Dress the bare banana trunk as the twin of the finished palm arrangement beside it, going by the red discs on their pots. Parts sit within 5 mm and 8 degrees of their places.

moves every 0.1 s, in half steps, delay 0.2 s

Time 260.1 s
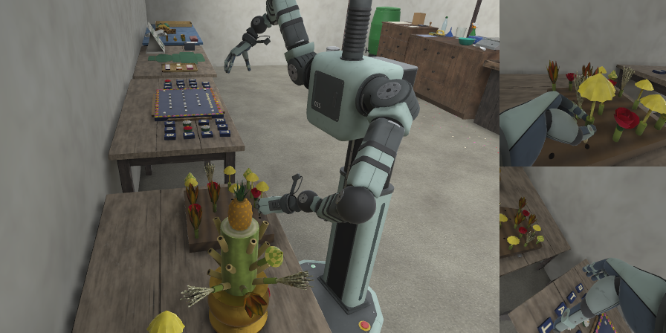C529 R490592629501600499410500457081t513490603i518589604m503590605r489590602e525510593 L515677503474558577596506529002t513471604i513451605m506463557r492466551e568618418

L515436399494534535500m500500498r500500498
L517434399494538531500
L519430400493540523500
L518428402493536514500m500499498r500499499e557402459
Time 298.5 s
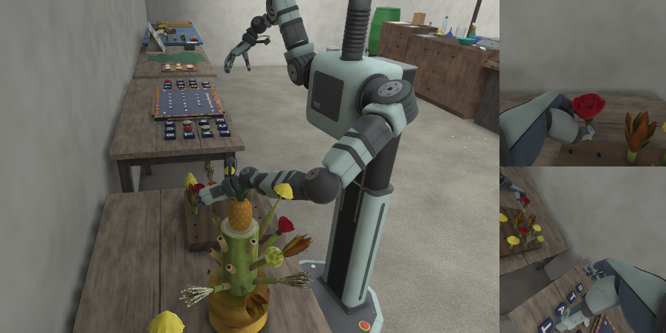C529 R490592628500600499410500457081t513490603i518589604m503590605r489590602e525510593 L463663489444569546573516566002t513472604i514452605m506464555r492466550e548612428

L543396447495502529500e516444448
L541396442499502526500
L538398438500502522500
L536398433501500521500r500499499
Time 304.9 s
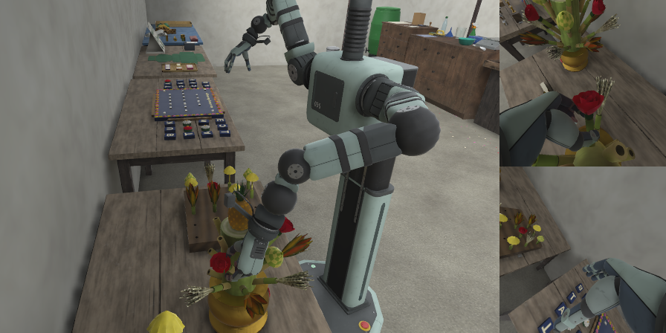C529 R490592628501600499410500457081t513490603i518589604m503590605r489590602e525510593 L493642390446573542493446584017t513481604i513440605m506463561r492466554e578563399

L541438471498504504500
L536416475494510508500
L528398487490516511500
L519386507489522515500
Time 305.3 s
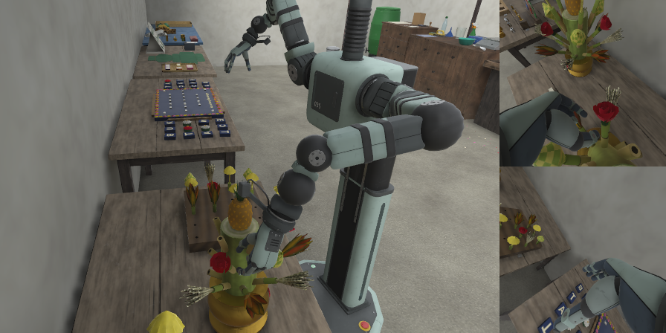C529 R490592628500600499410500457081t513490603i518589604m503590605r489590602e525510593 L501629384445572543497447585017t513481604i513440605m506464562r492466556e589559397

L511382528489530515500
L506386552488540512500
L504398571489546510500
L505416587490548506500e511484505
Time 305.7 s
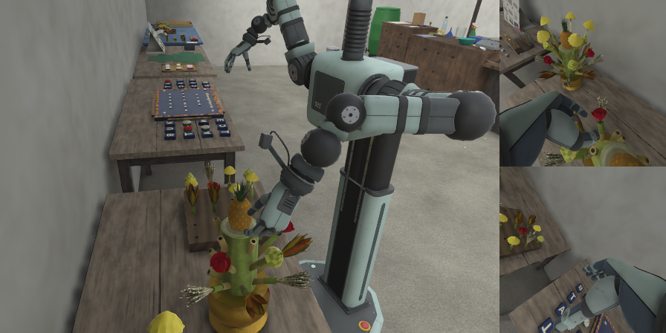C529 R490592628500600499410500457081t513490603i518589604m503590605r489590602e525510593 L503604389448570549522456587017t513481604i513440605m506464562r492466556e600554398

L508434599492550503500
L511454612494552499500
L512470619495552497500
L513488621494552495500
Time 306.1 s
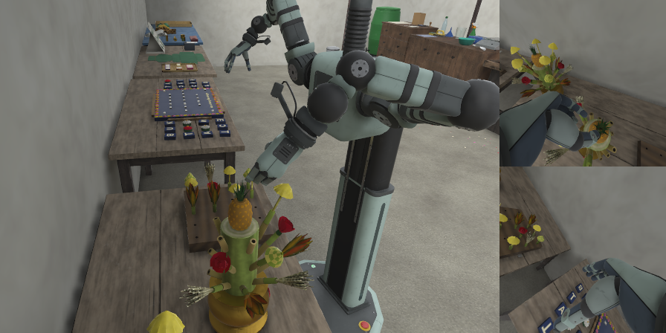C529 R490592628500600499410500457081t513490603i518589604m503590605r489590602e525510593 L505589410467572560554462575017t513481604i513440605m506464562r492466556e601550400

L514502624494550495500
L514518624495546496500
L515530622497542496500
L516540616497538496500
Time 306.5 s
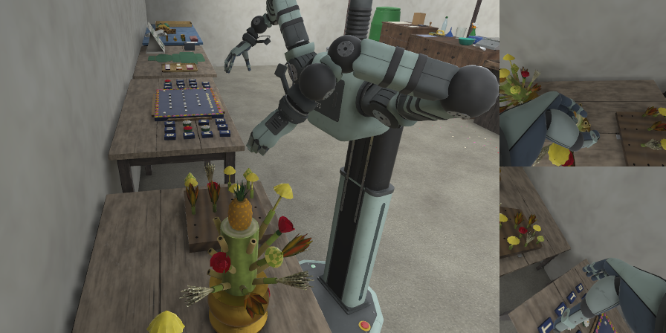C529 R490592628500600499410500457081t513490603i518589604m503590605r489590602e525510593 L508589438493576564577463552017t513481604i513440605m506464562r492466556e596545401

L516548616499534497500e446496507
L512556610498530499500
L510564609500528500500
L510568604499524502500
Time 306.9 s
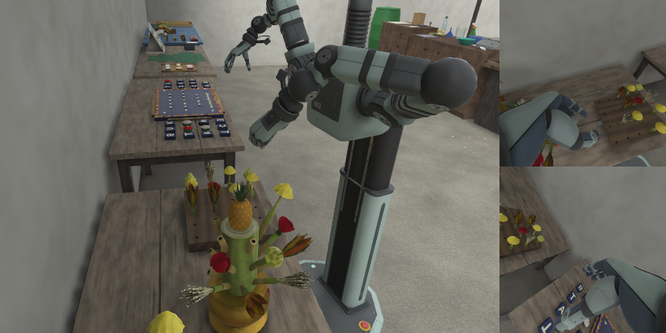C529 R490592628500600499410500457081t513490603i518589604m503590605r489590602e525510593 L512600463511578562587462532017t513481604i513440605m506464562r492466556e585543403

L511574603501522503500
L509578597502518505500
L507584592501516507500e400540534
L504588588503512508500
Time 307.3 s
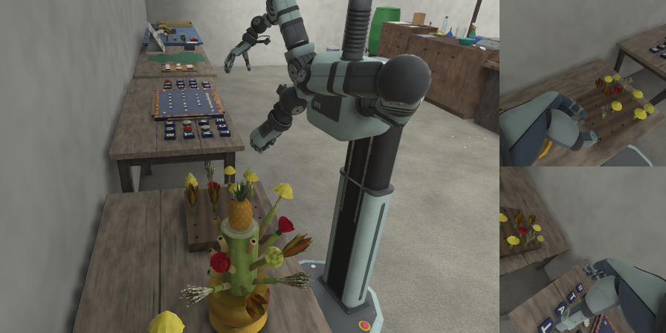C529 R490592629500600499410500457081t513490603i518589604m503590605r489590602e525510593 L513616485520578559592464517017t513481604i513440605m506464562r492466556e566544409

L502590585504510511500
L502594580503506512500
L499596577505504513500
L496598573506502516500e442616543
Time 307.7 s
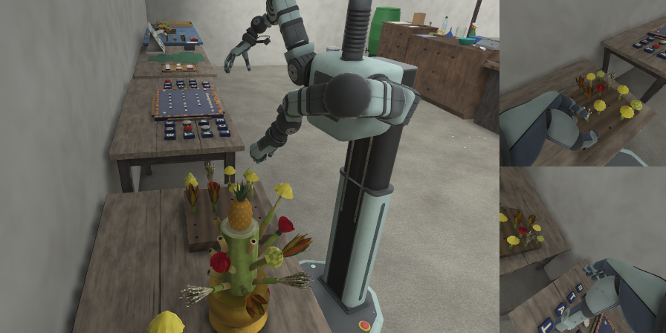C529 R490592629500600499410500457081t513490603i518589604m503590605r489590602e525510593 L513636504520578559595470508017t513481604i513440605m506464562r492466556e545558419

L493602570505498518500e459630540
L491604565507496519500e480634542
L490606559508496521500
L486602553508494521500
